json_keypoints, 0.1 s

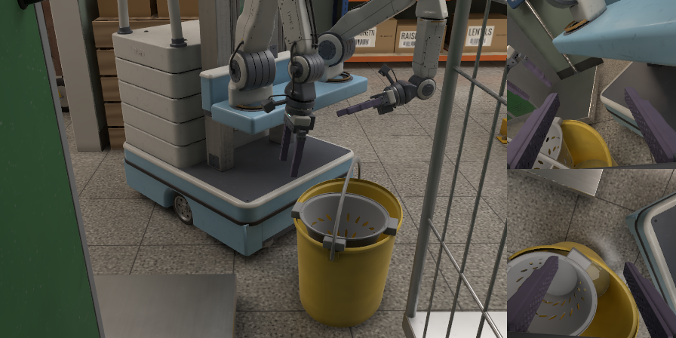R 491 -270 404, -10 -10 -99, -85 53 3, 80. L 445 32 453, -49 -84 -23, -74 54 -40, 80. Camera 1209 -1101 925, -64 63 -44, 71 71 -1
{"right": {"points": [503.1, -257.3, 522.5, 533.8, -295.9, 402.2, 448.8, -243.3, 405.2]}, "left": {"points": [503.7, 132.9, 480.0, 408.0, 58.7, 432.7, 482.2, 4.9, 472.6]}}

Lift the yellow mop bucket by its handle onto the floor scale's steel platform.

{"right": {"points": [516.0, -216.5, 531.9, 555.5, -251.1, 413.0, 461.1, -218.1, 414.1]}, "left": {"points": [504.4, 134.4, 480.7, 408.2, 62.3, 431.2, 480.7, 6.9, 472.1]}}
